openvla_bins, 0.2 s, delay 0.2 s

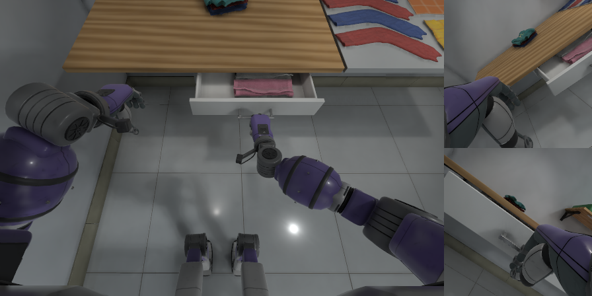R 119 -86 694, 0 -11 99, 0 -99 -11, 0, tips 15 38 124, 21 48 125, 4 43 123, -12 50 121. L -223 -81 475, 0 33 95, -1 95 -33, 60, tips 15 -9 125, 21 -84 125, 4 -84 125, -12 -85 122. Base. Head 0 66. Camera 1262, 0 -41 -91

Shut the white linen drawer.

128 117 133 128 128 128 1 128 128 128 128 128 128 128 128 128 128 128 128 128 128 128 128 128 128 161 128 128 128 128 128 128 128 128 128 128 128 128 128 128 128 128 128
